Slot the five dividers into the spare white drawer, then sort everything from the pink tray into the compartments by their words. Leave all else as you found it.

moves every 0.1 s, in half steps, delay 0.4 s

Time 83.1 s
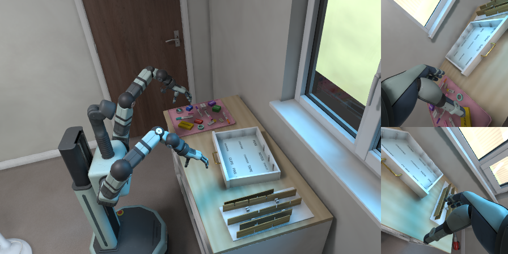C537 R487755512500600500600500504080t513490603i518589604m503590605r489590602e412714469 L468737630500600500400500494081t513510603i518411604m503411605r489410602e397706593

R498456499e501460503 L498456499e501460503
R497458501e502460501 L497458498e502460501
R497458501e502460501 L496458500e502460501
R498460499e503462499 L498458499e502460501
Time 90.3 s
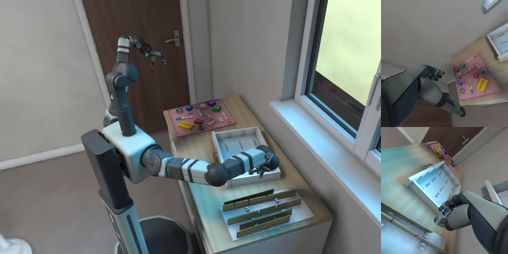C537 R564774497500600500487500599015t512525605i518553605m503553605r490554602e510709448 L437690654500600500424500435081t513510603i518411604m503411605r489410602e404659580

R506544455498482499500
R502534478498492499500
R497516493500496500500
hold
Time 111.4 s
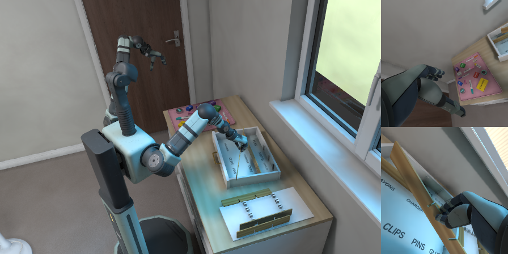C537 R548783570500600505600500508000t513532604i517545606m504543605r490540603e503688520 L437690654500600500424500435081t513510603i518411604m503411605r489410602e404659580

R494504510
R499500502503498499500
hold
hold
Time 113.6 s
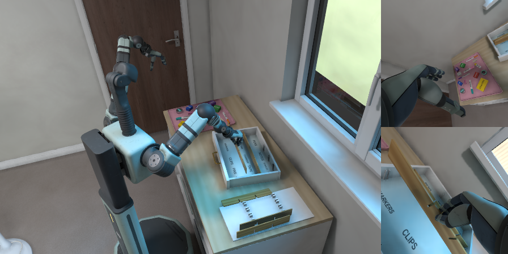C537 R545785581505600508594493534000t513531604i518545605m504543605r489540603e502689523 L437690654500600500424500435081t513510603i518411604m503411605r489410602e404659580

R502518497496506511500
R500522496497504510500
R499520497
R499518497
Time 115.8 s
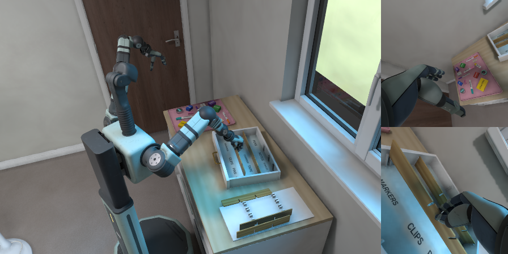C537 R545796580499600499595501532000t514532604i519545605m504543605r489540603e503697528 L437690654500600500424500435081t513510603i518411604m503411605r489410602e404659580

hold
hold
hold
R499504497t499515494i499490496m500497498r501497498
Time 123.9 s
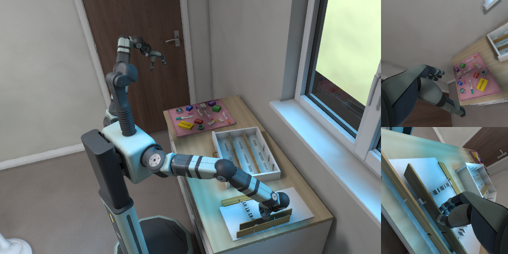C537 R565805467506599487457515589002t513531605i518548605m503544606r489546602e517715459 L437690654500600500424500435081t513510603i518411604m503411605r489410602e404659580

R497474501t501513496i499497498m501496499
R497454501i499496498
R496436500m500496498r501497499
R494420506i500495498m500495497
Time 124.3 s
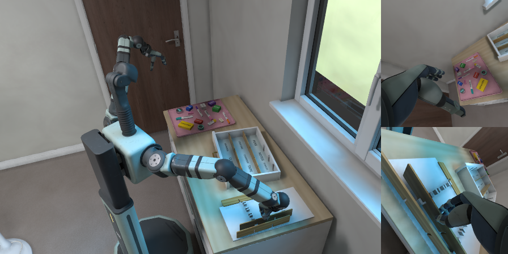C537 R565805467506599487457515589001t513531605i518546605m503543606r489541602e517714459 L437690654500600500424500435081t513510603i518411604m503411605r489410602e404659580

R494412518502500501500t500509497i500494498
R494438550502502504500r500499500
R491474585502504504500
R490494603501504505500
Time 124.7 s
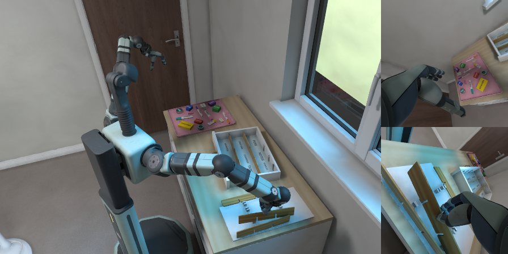C537 R565792467506599487457515589000t514533604i517547605m503543606r490539602e514705459 L437690654500600500424500435081t513510603i518411604m503411605r489410602e404659580

R489498608503504507500
R488498607504504505500
R489498605504504505500e507500532
R489498605504504505500
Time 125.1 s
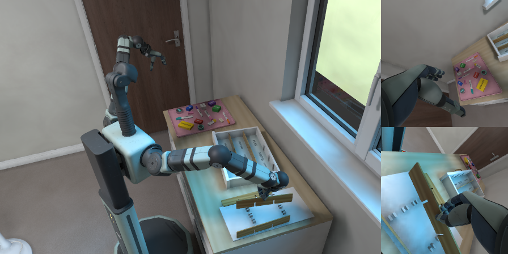C537 R564784483503599488458512590000t514533604i517547605m503543605r490539602e514698464 L437690654500600500424500435081t513510603i518411604m503411605r489410602e404659580

R489498605504506505500
R489498605504506505500
R489496608505504503500
R490496606505504503500
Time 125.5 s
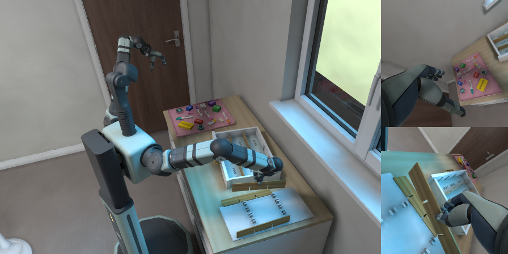C537 R562784507498600491461508592000t514533604i517547605m503543605r489539602e516697472 L437690654500600500424500435081t513510603i518411604m503411605r489410602e404659580

R489498605504504505500
R489498605504504505500
R489498605504506505500
R489498601504506505500t498509497
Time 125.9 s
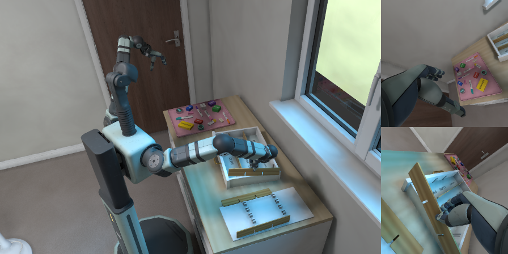C537 R560784531495600494464504593000t514533604i517547605m503543605r489539602e518700482 L437690654500600500424500435081t513510603i518411604m503411605r489410602e404659580

R489498593
R492500572503502502500
R494502545503502502500
R497502521
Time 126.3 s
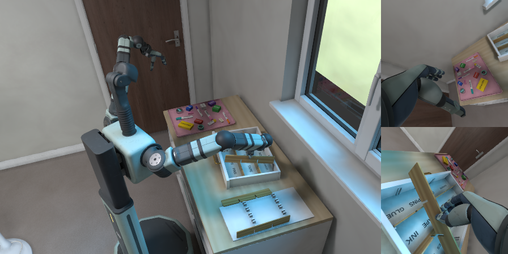C537 R558784554490599497467500595000t514533605i517547605m503543605r489539602e520706494 L437690654500600500424500435081t513510603i518411604m503411605r489410602e404659580

hold
hold
hold
hold
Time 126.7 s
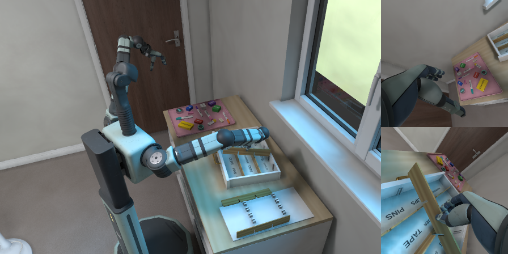C537 R557785566489599498469498595000t513533605i517547605m503543605r489539602e520711501 L437690654500600500424500435081t513510603i518411604m503411605r489410602e404659580

hold
hold
R497498498
R498498496
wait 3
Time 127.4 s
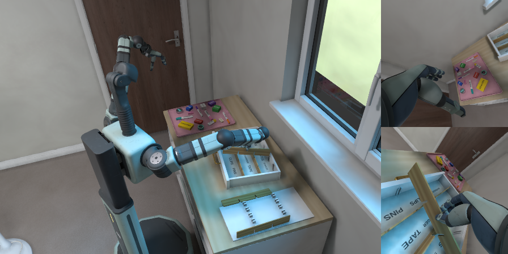C537 R557785566489599498469498595000t513533605i517547605m503543605r489539602e520711501 L437690654500600500424500435081t513510603i518411604m503411605r489410602e404659580

R497500501501498498500
R497502501500494496500
R497506501501490494500
R496508502502490492500
R497506501501490494500
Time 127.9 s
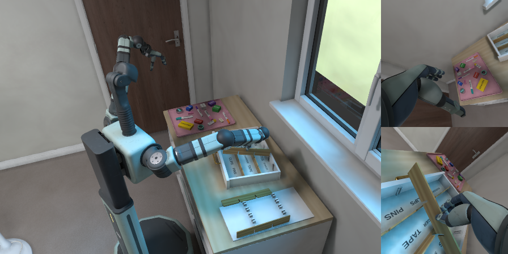C537 R557785566489599499468498595000t513533605i517547605m503543605r489539602e520711501 L437690654500600500424500435081t513510603i518411604m503411605r489410602e404659580

R497504501502492497500
R497502501501496498500
hold
hold
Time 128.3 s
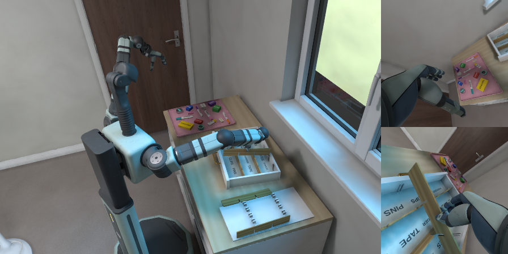C537 R557787566494600499461499592000t513533605i517547605m503543605r489539602e520712503 L437690654500600500424500435081t513510603i518411604m503411605r489410602e404659580

R497498498
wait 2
R498508499501500498500
R498518499
R498520499
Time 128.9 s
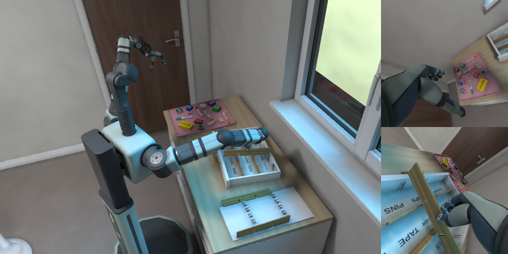C537 R557787567495600499459498591000t513533605i517547605m503543605r489539602e520712503 L437690654500600500424500435081t513510603i518411604m503411605r489410602e404659580

R497516501
R497510501
hold
hold
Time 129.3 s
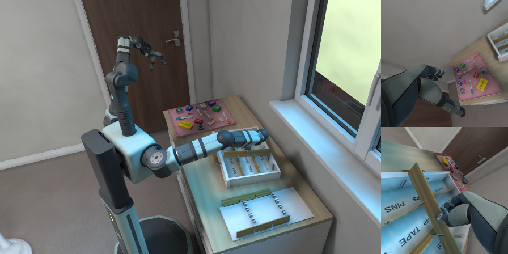C537 R558790566495600500459498591000t513533605i517547605m503543605r489539602e521714503 L437690654500600500424500435081t513510603i518411604m503411605r489410602e404659580

hold
hold
R501496498
R504498500501500498500
R500506500502500492500
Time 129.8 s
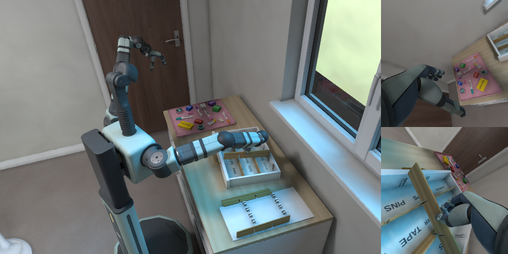C537 R557792567495600500459498591000t513533605i517547605m503543605r489539602e521715504 L437690654500600500424500435081t513510603i518411604m503411605r489410602e404659580

R497514498501500487500
R495516497501500487500
R495512497502500489500
R495510497502500492500
R494510499501500494500
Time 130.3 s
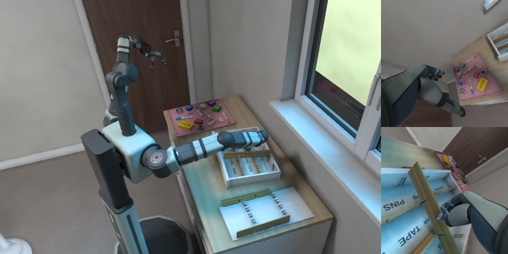C537 R558793567499600501459499591000t514533605i518547605m503543605r489539602e520714504 L437690654500600500424500435081t513510603i518411604m503411605r489410602e404659580

R494508499
hold
R497500498
hold
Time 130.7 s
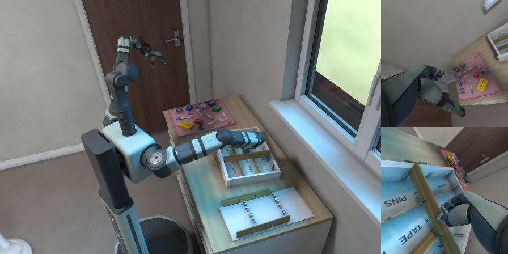C537 R557796567506600502459501591000t514533605i517547605m503543605r489539602e520712504 L437690654500600500424500435081t513510603i518411604m503411605r489410602e404659580

hold
hold
hold
R497504501t498515494i500490496m500494497r500499499
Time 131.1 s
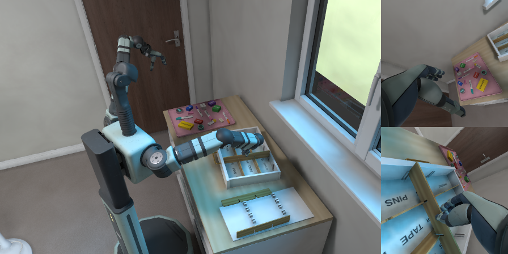C537 R556797566507600502459501591000t514533605i517547605m503543605r489539602e520712504 L437690654500600500424500435081t513510603i518411604m503411605r489410602e404659580

R497512501t500524488i499485493m501492495r500498499
R498524499t500526487m501491495
R498532499i499484493r501496498
R497534498m500490495r501497498
R497528501t500519491i501487494m501493496r501498499
Rt500507498i502495498m501498499r500499500
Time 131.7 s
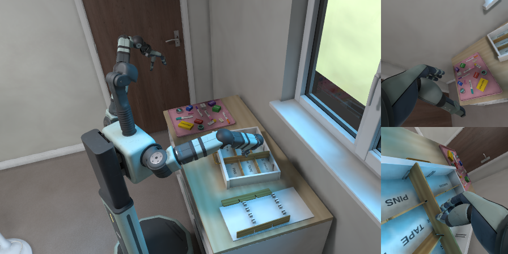C537 R556799567507600502459501591000t514534604i517546605m503542605r489539602e520714504 L437690654500600500424500435081t513510603i518411604m503411605r489410602e404659580

Rt501500500i502501500m501501500r500501500
R497500498i502502500m500501500
Rt500500499i501502500m500502500r500502500
R498498499i500502500r500502500
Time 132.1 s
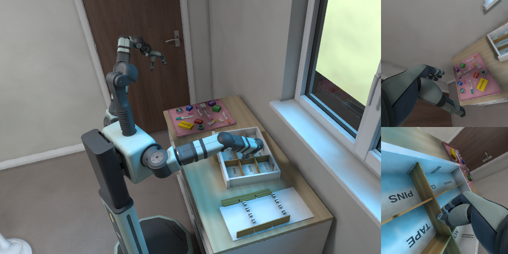C537 R557806567507600502459501591000t513533604i514545604m503542605r489539602e521718506 L437690654500600500424500435081t513510603i518411604m503411605r489410602e404659580

Rt499498499i500503500m500504500r500504500
Rt499493500i500507500m500509500r500507500
Rt499492500i501506500r500508500
Rt499495500r500510500
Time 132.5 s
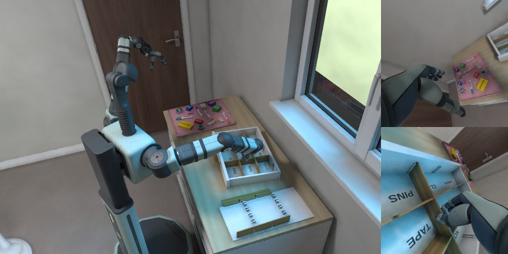C537 R556806566507600501459502591002t514532604i516548605m503544605r489540602e521718506 L437690654500600500424500435081t513510603i518411604m503411605r489410602e404659580

Ri501500500r500508500
R498486499
R497472498i501499501
R497450498
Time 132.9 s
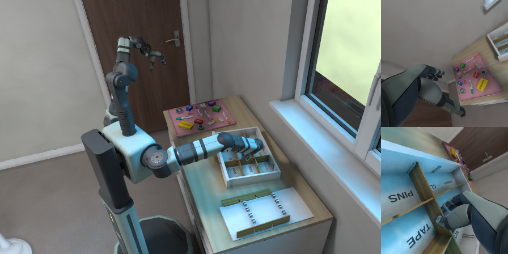C537 R556806567507600501459501591015t513525604i516554605m503552605r489547602e521718506 L437690654500600500424500435081t513510603i518411604m503411605r489410602e404659580

R499432495
R499436467
R501454433499498502500
R502476410e500472437
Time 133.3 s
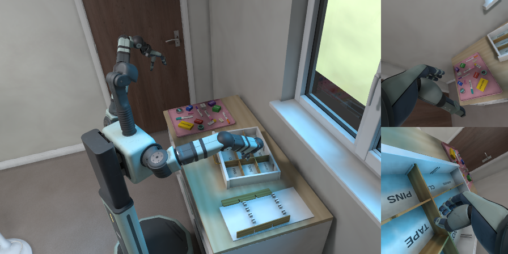C537 R556802566507600502459501591016t513525604i517554605m503553605r489554602e520713505 L437690654500600500424500435081t513510603i518411604m503411605r489410602e404659580

R503492402499498502500
R502498399499498502500
R501498401499498502500
R501498401499496502500
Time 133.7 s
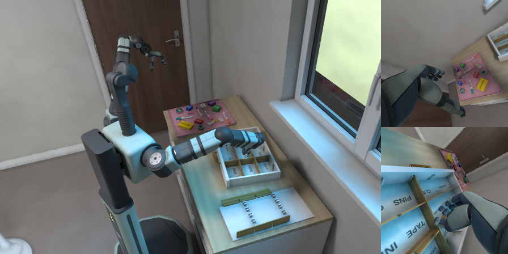C537 R557790557506600501458501591016t513525604i518553606m503553605r489554602e519704494 L437690654500600500424500435081t513510603i518411604m503411605r489410602e404659580

R502498399499496502500
R502498399499498502500
R502500399499498502500
R502500399499498502500
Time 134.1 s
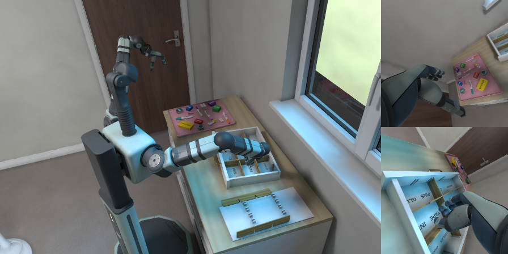C537 R558790534505600501457501590016t513525604i518553606m503553605r489554602e518700481 L437690654500600500424500435081t513510603i518411604m503411605r489410602e404659580

R503498402499498502500
R503498402499496502500
R501498401499496502500
R501498401499498502500
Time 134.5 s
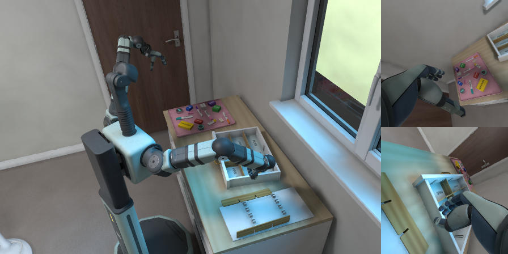C537 R558790512504600501455501589016t513525604i518553606m503553605r489554602e516700470 L437690654500600500424500435081t513510603i518411604m503411605r489410602e404659580

R501498401499498502500
R502498399499498502500
R501498401499498502500
R503498406499498502500
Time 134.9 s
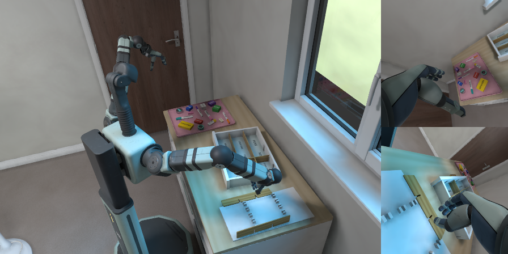C537 R559790490502600501453500588016t513525604i518553606m503553605r489554602e514702460 L437690654500600500424500435081t513510603i518411604m503411605r489410602e404659580

R502500415497496501500
R499506439497498501500
R497514466
R498512485
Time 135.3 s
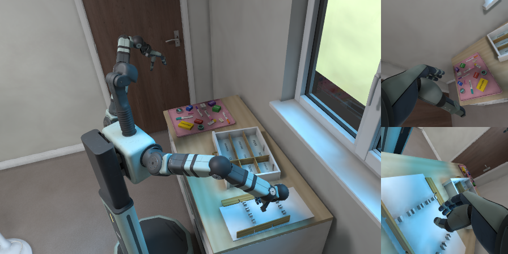C537 R560790468501600501451500587016t513525604i518553606m503553605r489554602e512709451 L437690654500600500424500435081t513510603i518411604m503411605r489410602e404659580

hold
hold
hold
hold
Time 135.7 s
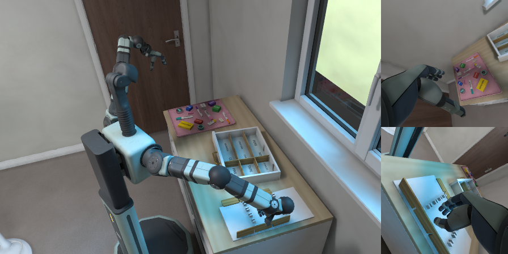C537 R561792456500600500450500587016t513525604i518553606m503553605r489554602e512715448 L437690654500600500424500435081t513510603i518411604m503411605r489410602e404659580

hold
hold
R496498502
R495498504
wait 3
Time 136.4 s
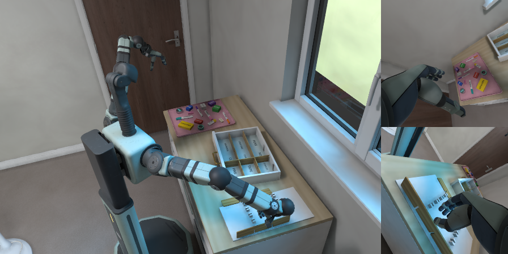C537 R561792456500600500450500587016t513525604i518553606m503553605r489554602e512714449 L437690654500600500424500435081t513510603i518411604m503411605r489410602e404659580

R497508501
R496520502
R495530504501500503500
R497534505501502503500
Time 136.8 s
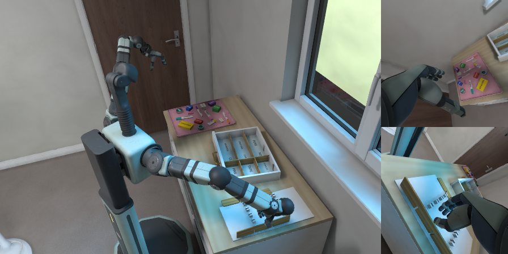C537 R561792456500600500450500587016t513525604i518553606m503553605r489554602e512714449 L437690654500600500424500435081t513510603i518411604m503411605r489410602e404659580

R496534502500502500500
R497530501
R497526501
R497522501i500497500m500498500r500499500
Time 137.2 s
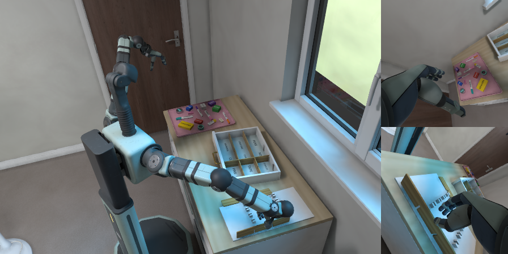C537 R560799457499600500451499587016t513525604i518553606m503553605r489554602e513719449 L437690654500600500424500435081t513510603i518411604m503411605r489410602e404659580

R497512501t500503501i500494500m500495500r500495500
R497504501i500493500
Rt500504500i500493499m500495500r500495500
Rt500506500i500493500m500495500r500495500
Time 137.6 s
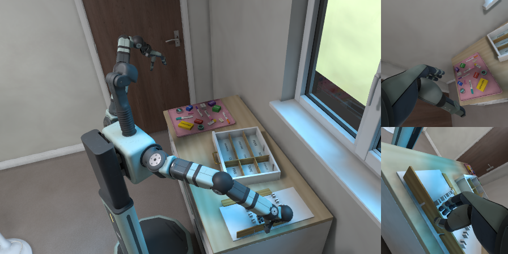C537 R560805457499600500451499587016t513525604i518553606m503553605r489554602e514724450 L437690654500600500424500435081t513510603i518411604m503411605r489410602e404659580

Rt500506500m500495500r500495500
Rt500501500i500498500m500495500r500495500
Rt500503498i500497498m500500499r500493500
Rt501508497i499494497m500500499
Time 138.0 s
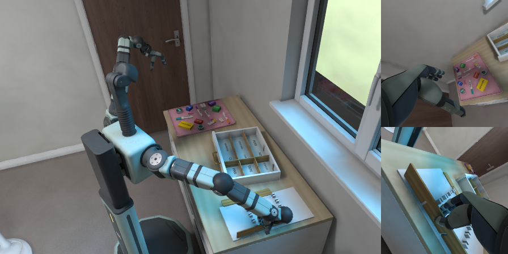C537 R561806457499600500451500587005t513528605i518545606m503547605r489548602e514724450 L437690654500600500424500435081t513510603i518411604m503411605r489410602e404659580

R496496500t501511496i499494497m500500499
R496486500t501509497
R496472502t501509497i500493497r501498499
R496454502r501497499
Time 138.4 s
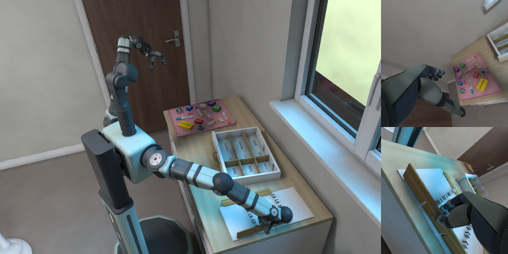C537 R561806457499600500451500587002t513530604i518544605m503544605r489541602e514724450 L437690654500600500424500435081t513510603i518411604m503411605r489410602e404659580

R496440500
R496424500i499493498
R495418509
R495440544499502502500
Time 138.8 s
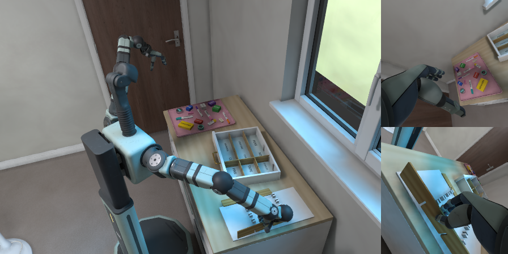C537 R561801457499600500451500587000t513531604i518544605m503544604r489540602e513720449 L437690654500600500424500435081t513510603i518411604m503411605r489410602e404659580

R497468580498504503500
R495488597498504503500
R495496602501504503500
R495498602501504503500
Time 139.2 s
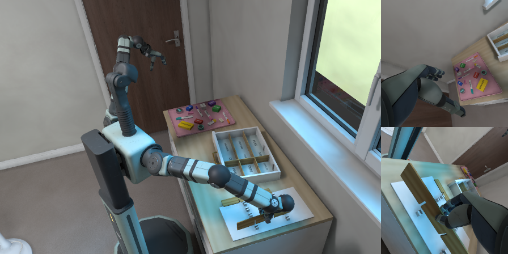C537 R560786461499600500452500588000t513531604i518544606m503543604r489539602e511709450 L437690653500600500424500435081t513510603i518411604m503411605r489410602e404659580

R494498599500506504500
R496498600
R496498600501504503500e510496534
R496496600501506503500
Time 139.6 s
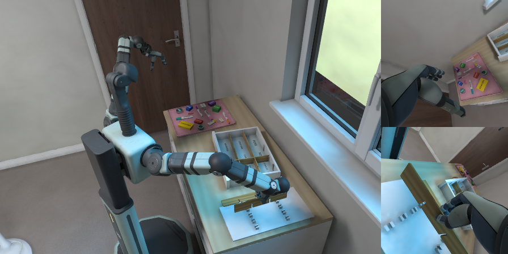C537 R560785483496600499454499589000t513531604i518544606m503543604r489539602e513703459 L437690654500600500424500435081t513510603i518411604m503411605r489410602e404659580

R496496600499506502500
R494498599499504502500
R494498599501504503500
R496496600501506503500t500508498
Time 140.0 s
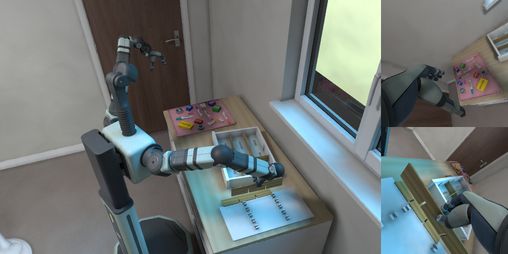C537 R560785505493600499458498591000t513531604i518544606m503543604r489539602e516701467 L437690654500600500424500435081t513510603i518411604m503411605r489410602e404659580

R497496598501506503500
R496498593501504503500
R496498584499504502500
R496500561499504502500
